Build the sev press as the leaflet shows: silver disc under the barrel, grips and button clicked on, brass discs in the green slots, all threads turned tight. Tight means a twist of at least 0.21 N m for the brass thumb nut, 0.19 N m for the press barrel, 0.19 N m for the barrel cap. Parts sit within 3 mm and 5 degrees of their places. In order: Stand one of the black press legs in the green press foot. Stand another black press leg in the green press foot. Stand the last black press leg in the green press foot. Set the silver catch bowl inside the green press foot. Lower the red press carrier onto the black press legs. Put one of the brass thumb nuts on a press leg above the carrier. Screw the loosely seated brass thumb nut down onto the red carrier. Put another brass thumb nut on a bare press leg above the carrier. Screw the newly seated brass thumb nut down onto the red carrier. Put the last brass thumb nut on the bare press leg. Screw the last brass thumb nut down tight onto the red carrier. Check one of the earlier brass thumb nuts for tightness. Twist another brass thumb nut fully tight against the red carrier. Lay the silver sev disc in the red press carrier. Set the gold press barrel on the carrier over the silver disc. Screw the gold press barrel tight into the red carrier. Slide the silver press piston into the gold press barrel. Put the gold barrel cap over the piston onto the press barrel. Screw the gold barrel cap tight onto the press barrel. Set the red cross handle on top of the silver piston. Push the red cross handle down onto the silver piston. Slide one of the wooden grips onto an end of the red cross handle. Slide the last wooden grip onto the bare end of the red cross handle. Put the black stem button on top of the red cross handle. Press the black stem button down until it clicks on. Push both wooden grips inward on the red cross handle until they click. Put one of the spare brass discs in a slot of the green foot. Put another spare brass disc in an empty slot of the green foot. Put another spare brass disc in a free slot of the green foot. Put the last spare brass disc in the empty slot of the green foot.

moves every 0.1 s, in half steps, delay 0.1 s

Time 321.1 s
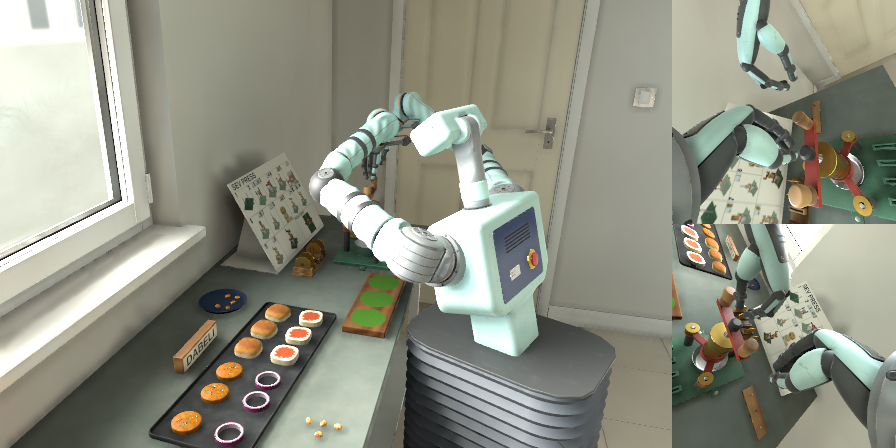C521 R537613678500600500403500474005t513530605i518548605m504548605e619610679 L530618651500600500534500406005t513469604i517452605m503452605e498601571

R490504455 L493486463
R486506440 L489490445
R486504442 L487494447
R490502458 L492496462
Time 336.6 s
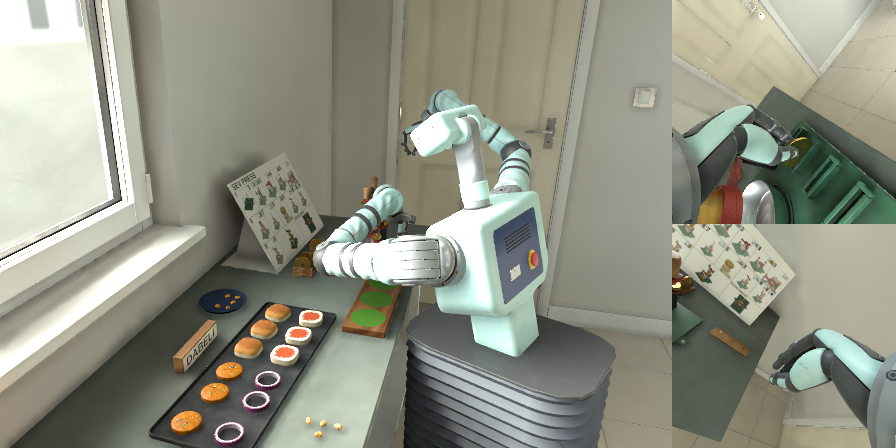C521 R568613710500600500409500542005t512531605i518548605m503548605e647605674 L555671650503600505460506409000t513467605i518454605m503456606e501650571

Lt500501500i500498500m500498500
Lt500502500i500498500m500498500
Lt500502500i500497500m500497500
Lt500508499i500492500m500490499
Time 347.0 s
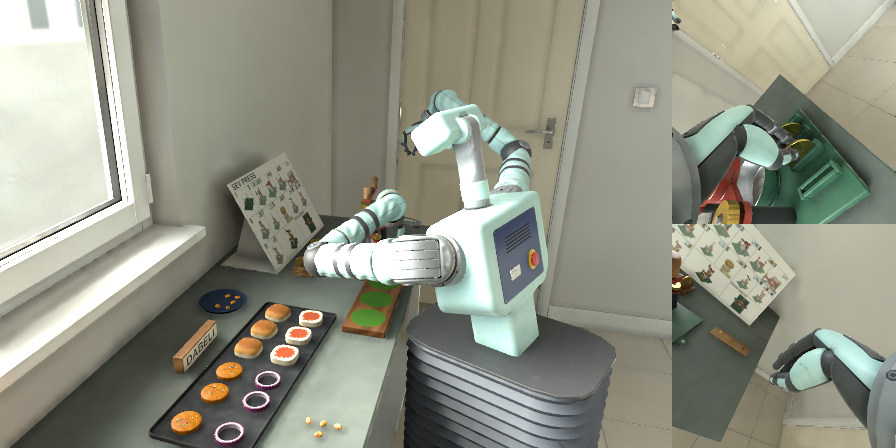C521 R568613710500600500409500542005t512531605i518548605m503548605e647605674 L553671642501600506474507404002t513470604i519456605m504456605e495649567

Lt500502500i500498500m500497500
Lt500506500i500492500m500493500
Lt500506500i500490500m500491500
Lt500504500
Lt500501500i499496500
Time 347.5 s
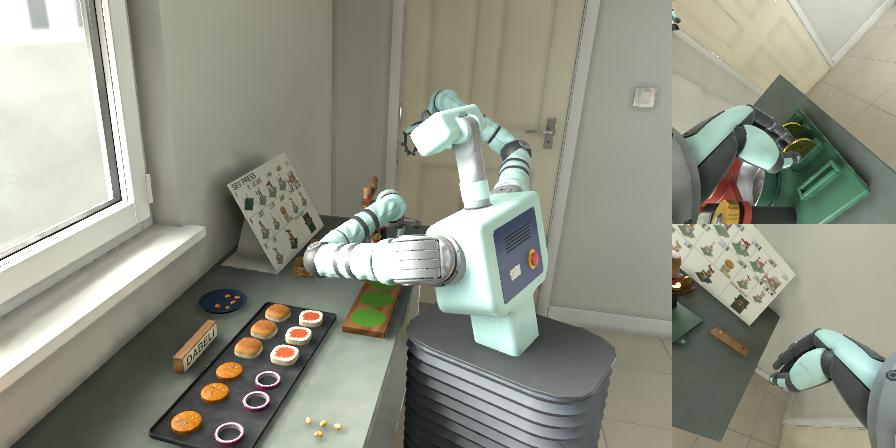C521 R568613710500600500409500542005t512531605i518548605m503548605e647605674 L553671642501600506474507404012t513475604i519450605m504450605e495649567

hold
hold
hold
hold
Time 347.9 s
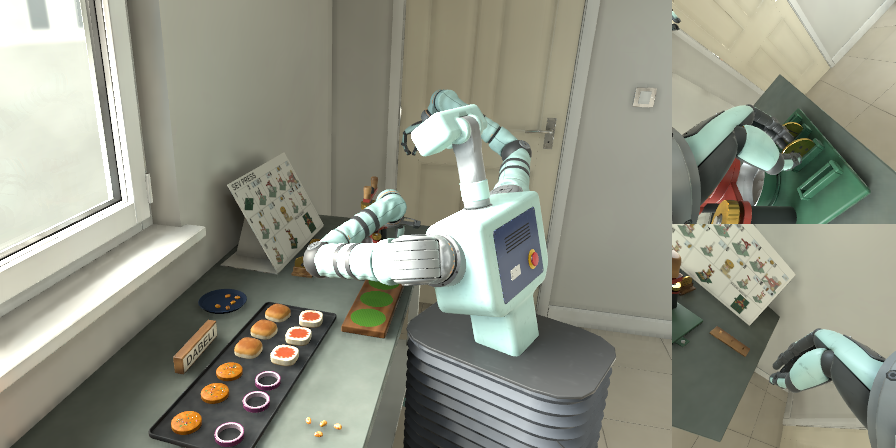C521 R568613710500600500409500542005t512531605i518548605m503548605e647605674 L553671642501600506474507404017t513476604i518446605m504446605e495649567

hold
L500494497
L500478497
L500458494t500501500i500499500m500499500
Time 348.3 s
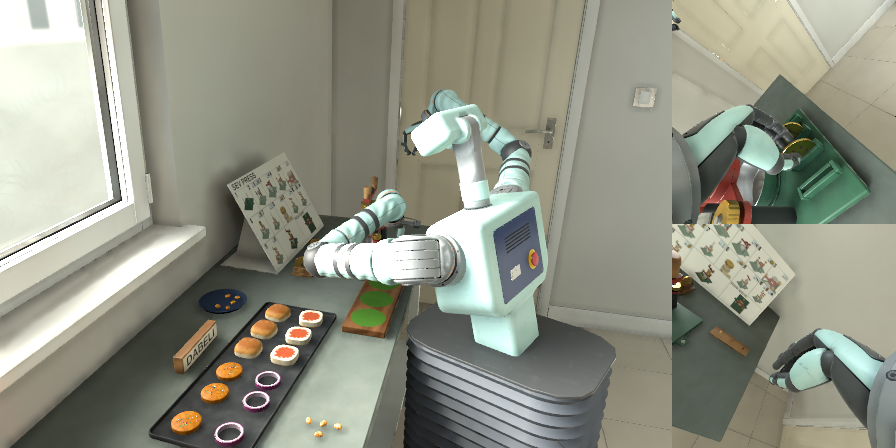C521 R568613710500600500409500542005t512531605i518548605m503548605e647605674 L552670642501600506474507404017t513476604i518446605m504446605e494647567

L492444485
L479440472i500499500m500499500
L460444454e462476467
L446452435
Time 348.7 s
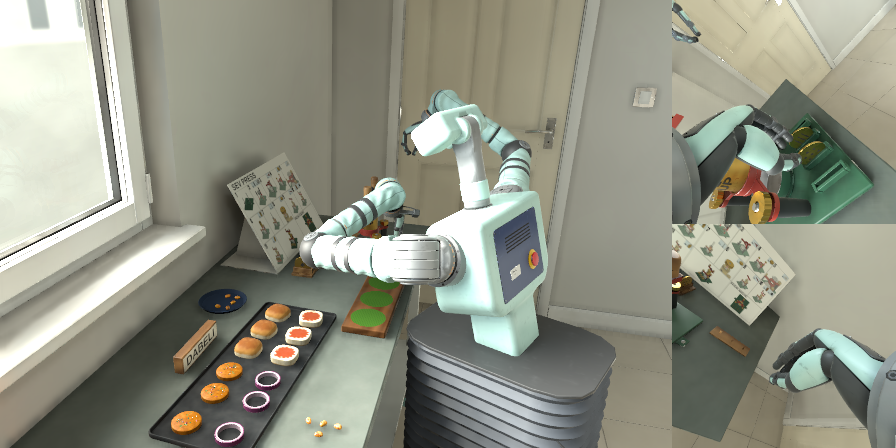C521 R568613710499600500409500542005t512531605i518548605m503548605e647605674 L550661639501600507474507404019t513476604i518445605m504445605e491641566

L437464424
L433476423
L424494431
L415510444499500499500e468528409
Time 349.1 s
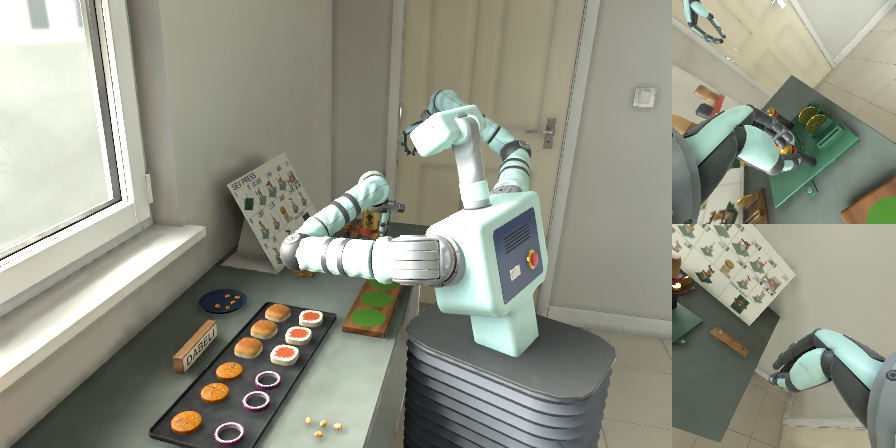C521 R568613710499600500409500542005t512531605i518548605m503548605e647605674 L537653624501600507474507404019t513477604i518445605m504445605e480638551

L405516455e478536413
L400516463
L399516476
L398516489
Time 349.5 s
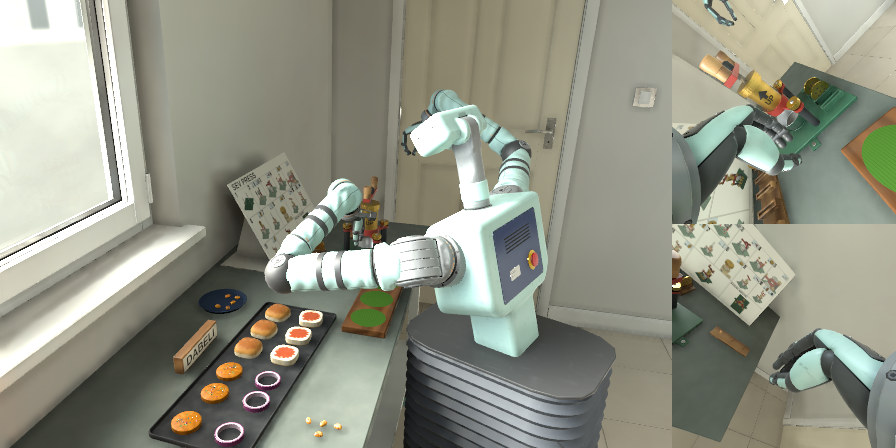C521 R568613710500600500409500542005t512531605i518548605m503548605e647605674 L517656615503600507474507404019t513477604i518445605m504445605e474643532

L398514503
L398512511
L406512515
L418510516e506514514
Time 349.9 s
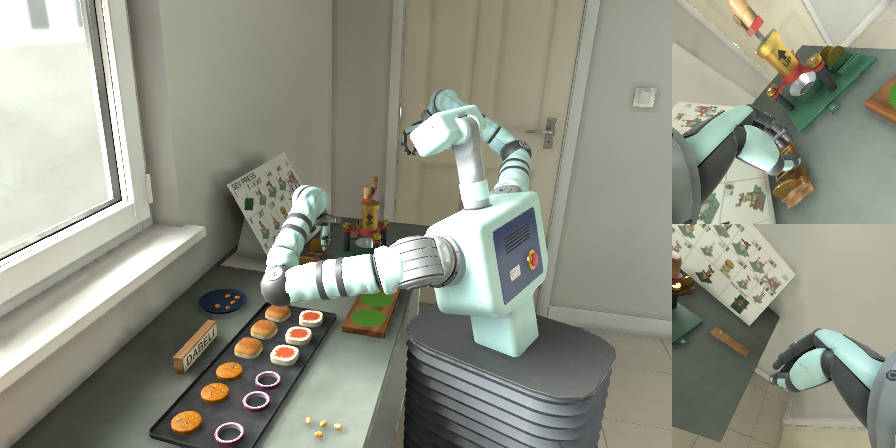C521 R568613710500600500409500543005t512531605i518548605m503548605e647605674 L494660615503600507474507404019t513477604i518445605m504445605e473646524

L442506512
L465502505
L486500500
hold
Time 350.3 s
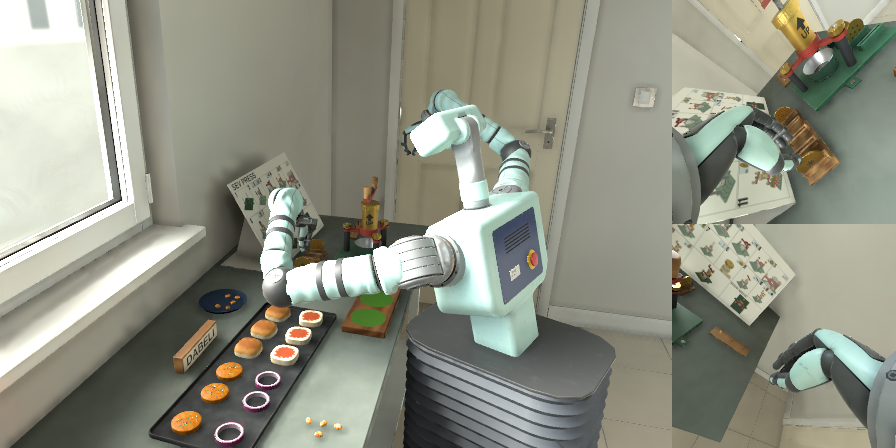C521 R568613710500600500409500542005t512531605i518548605m503548605e647605674 L480662618503600506474507404019t513477604i518445605m504445605e474647526

L501498499
hold
hold
hold
L500510497
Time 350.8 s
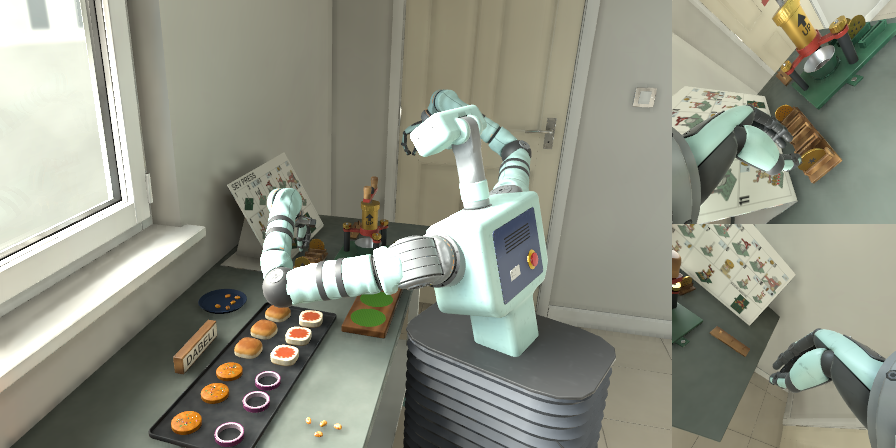C521 R568613710500600500409500542005t512531605i518548605m503548605e647605674 L480662618502600507474507404019t513477604i518445605m504445605e474647526

L500524497
L500534497
L500536497
L500530497
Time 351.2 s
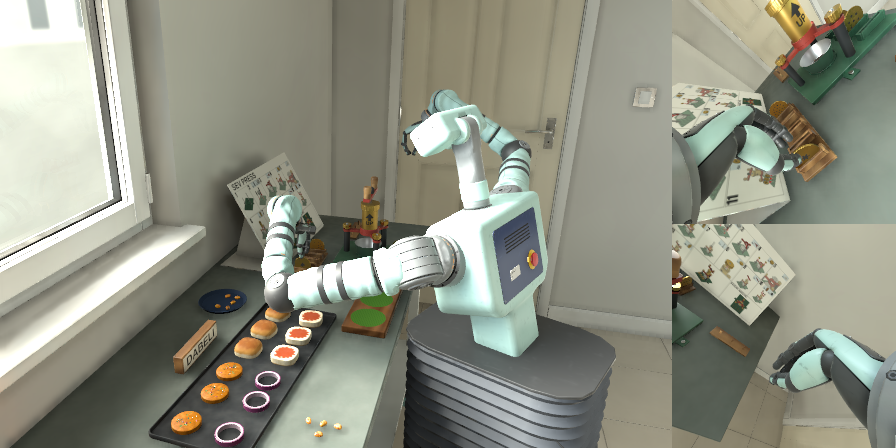C521 R568613710500600500409500542005t512531605i518548605m503548605e647605674 L480668618502600507474507404019t513477604i518445605m504445605e475650526

L501516499
L501506499501502501500
hold
L501498496500500500500
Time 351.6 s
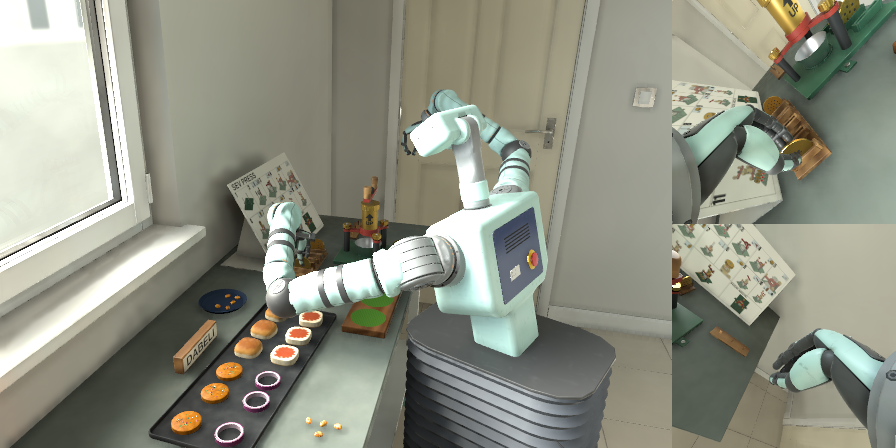C521 R568613710500600500409500542005t512531605i518548605m503548605e647605674 L480672619502600507473507404019t513477604i518445605m504445605e476653525

Lt500498500i500503500m500503500
L500496497t500495500i500505500m500505500
Li500505500m500505500
Lt500496500i500505500m500505500
Lt500496500i500505500m500505500
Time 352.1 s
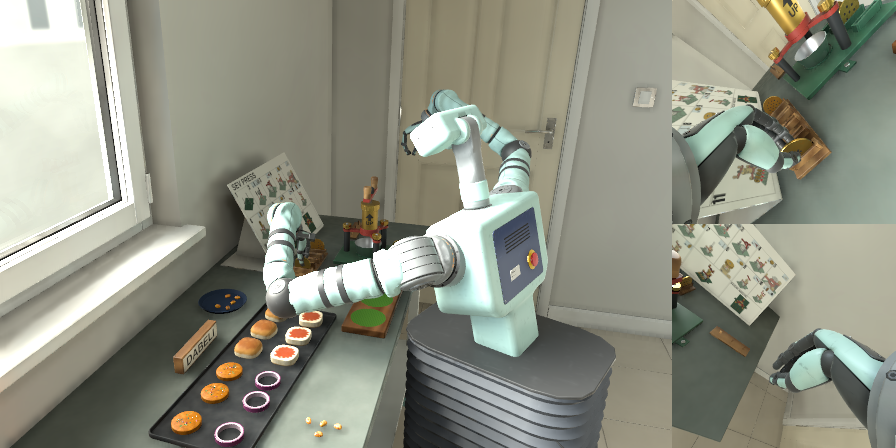C521 R568613710500600500409500543005t512531605i518548605m503548605e647605674 L480672618502600507473507404012t513473604i518449605m504449605e476653525

Lt499496500i500506500m500505500
Lt499496500i500506500m500505500
Lt500496500i500505500m500505500
Lt500498500m500502499
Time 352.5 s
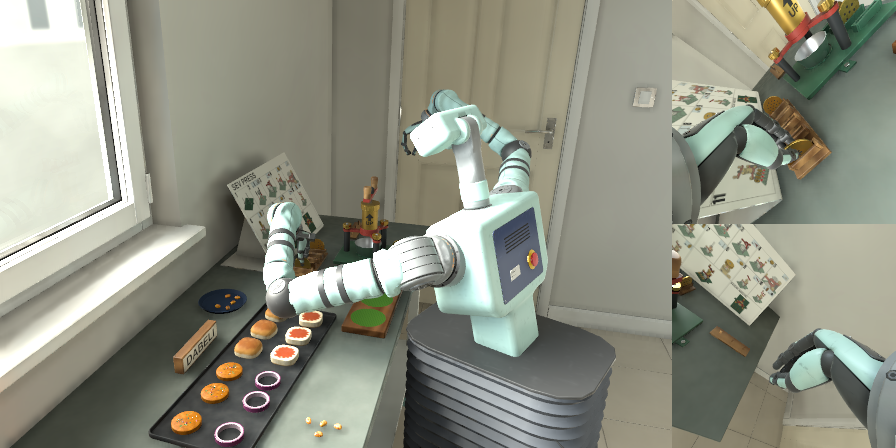C521 R568613710500600500409500542005t512531605i518548605m503548605e647605674 L480672618502600507473507404002t513469604i518455606m504454606e476653525

Lt501495498i500505498
Lt501490496i499507497m500502498
Lt502486494i499508496m500504498
hold
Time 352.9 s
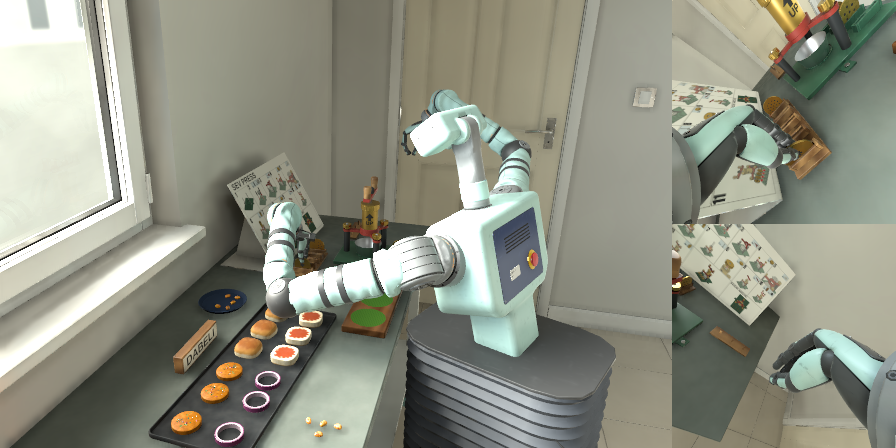C521 R568613710500600500409500542005t512531605i518548605m503548605e647605674 L480672618502600507473507404000t513468604i518458605m504457605e476653525

L500494497
L500478497m500502499
L503462497
L515458492
L529462486
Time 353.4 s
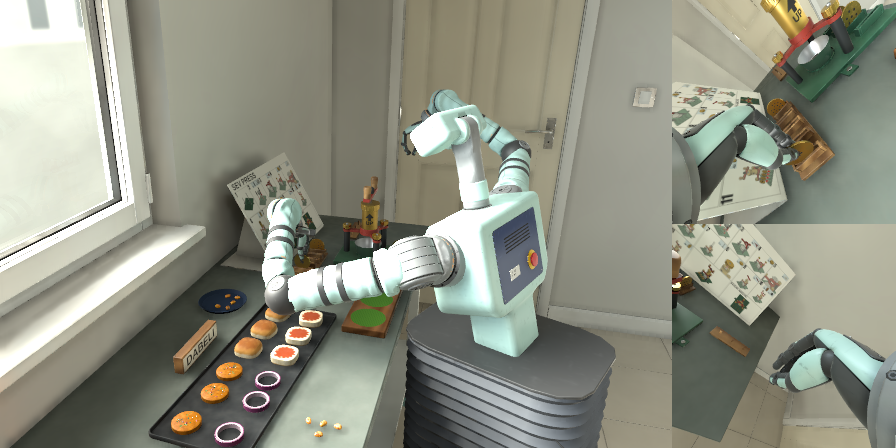C521 R568613710500600500409500542005t512531605i518548605m503548605e647605674 L480667618502600507473507404000t512469604i518459605m503456605e475650525

L553474479
L573486472
L587492469
L595494469e501506496
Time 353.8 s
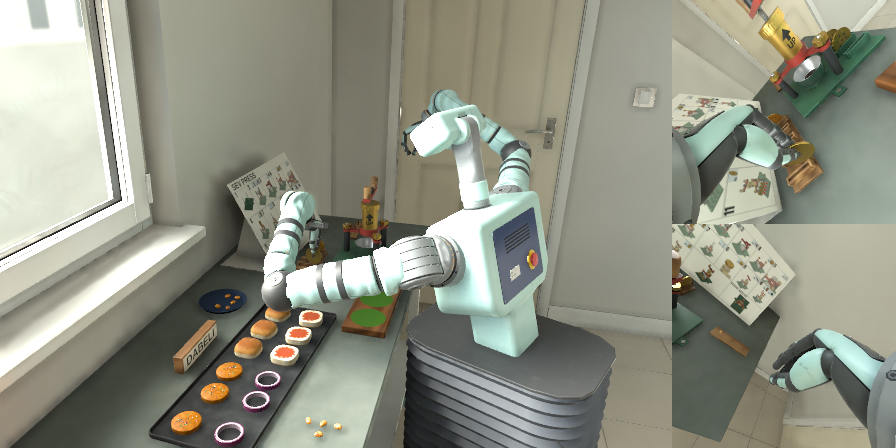C521 R568613710500600500409500542005t512531605i518548605m503548605e647605674 L493663614501600507473507404000t512469604i518459605m503456605e474648522

L598494480e503506514
L600494493e504500534
L602494506e506498552
L600496517e512498569
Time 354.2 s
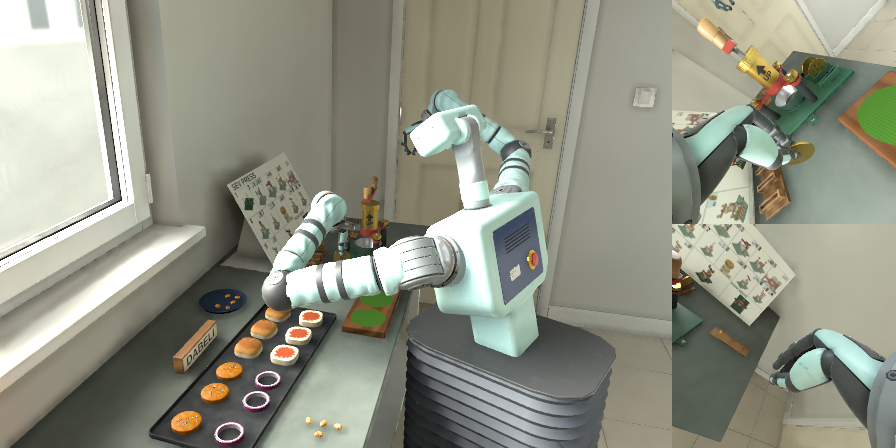C521 R568613710500600500409500542005t512531605i518548605m503548605e647605674 L514662611501600507473507404000t512469604i518459605m503456605e474648528

L596496530e518496583
L590494541e527494591
L584496554e535496594
L575500563e544500588
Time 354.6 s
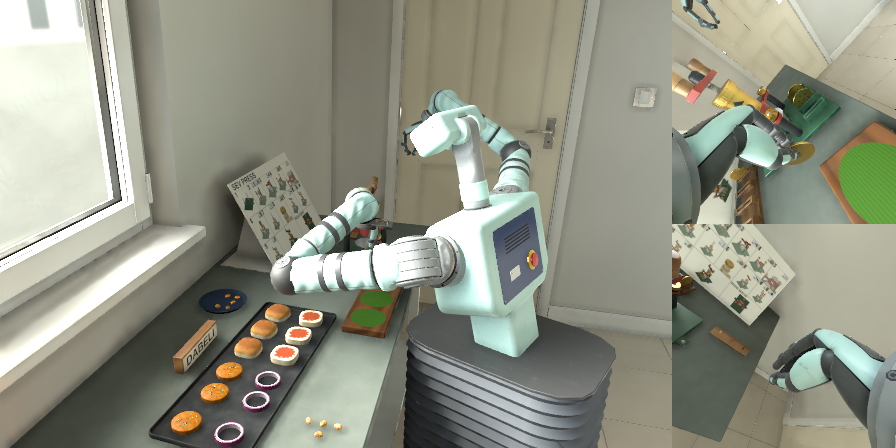C521 R568613710500600500409500543005t512531605i518548605m503548605e647605674 L535662618501600506473507404000t512469604i518459605m503456605e480646548

L565506559e546506576
L557510551
L539508537
L522502521
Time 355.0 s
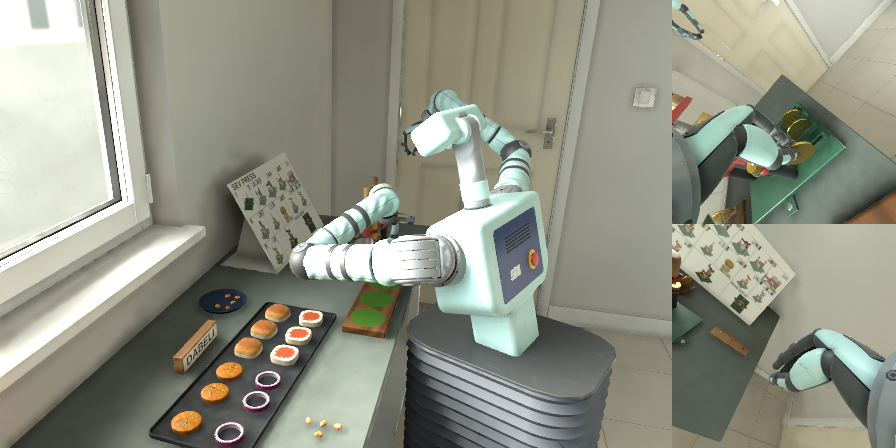C521 R568613710500600500409500543005t512531605i518548605m503548605e647605674 L548664630502600506473506404000t512469604i518459605m503456605e487646560

L510500507
L503498500
hold
Li499505497
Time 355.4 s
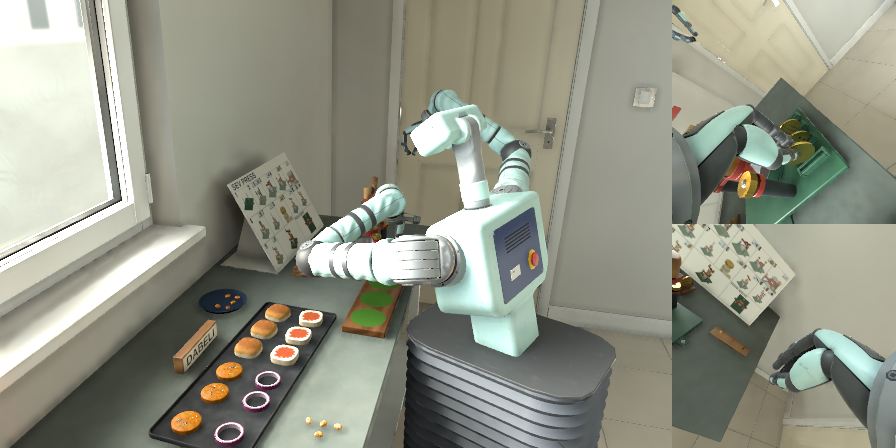C521 R568613710500600500409500542005t512531605i518548605m503548605e647605674 L551664633502600507473507404000t512469604i518459605m503456605e490647563

L500496497500498500500
L500498497500494500500
L499500499500490500500
L499502499499486501500
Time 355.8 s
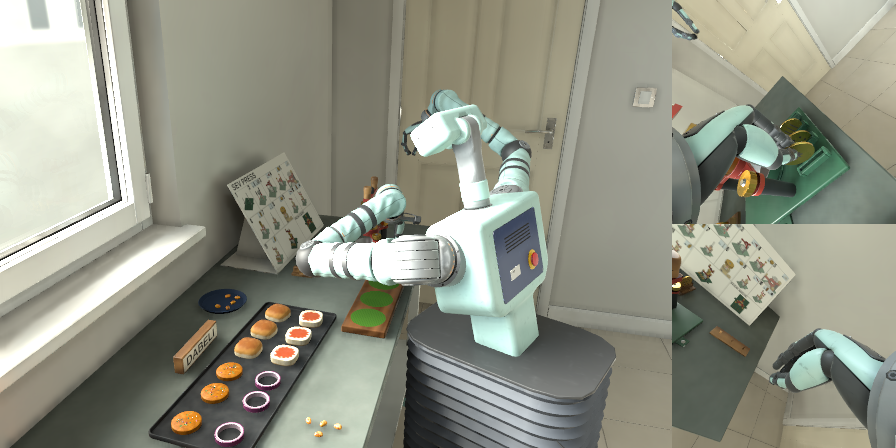C521 R568613710500600500409500543005t512531605i518548605m503548605e647605674 L551665633502600507477507403000t512469604i517459605m503456605e490646563

L500504497497484500500
L500504497500488500500
L500506497500494500500
L500510497
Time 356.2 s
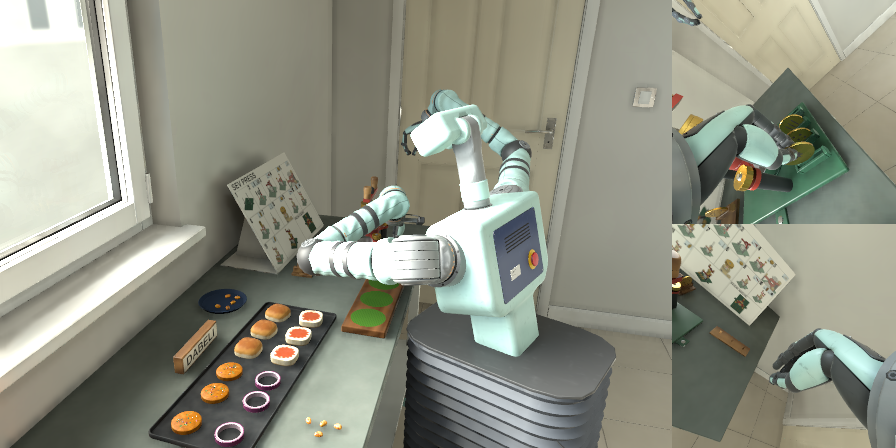C521 R568613710500600500409500543005t512531605i518548605m503548605e647605674 L551666633501600506486506401000t512469604i517459605m503456605e491646564

L501514496
L501516496
L501514499
L501506499
